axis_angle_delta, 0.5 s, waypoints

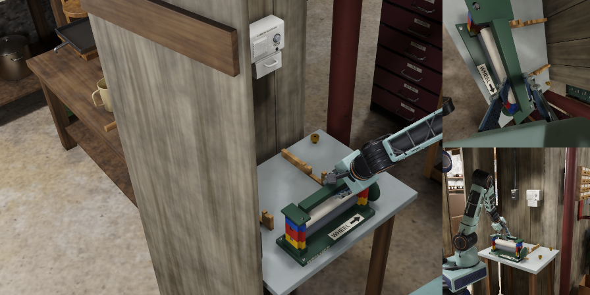R 464 108 936, 55 0 -83, 83 13 55, 36. Base. Camera -433 871 2114, 69 -32 -65, -48 -87 -8

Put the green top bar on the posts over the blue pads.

position: -0.1 0.0 -1.4; rotation: 0.14 0.89 0.43 0.2; gripper: 2.6
base: 0.0 0.0 0.0
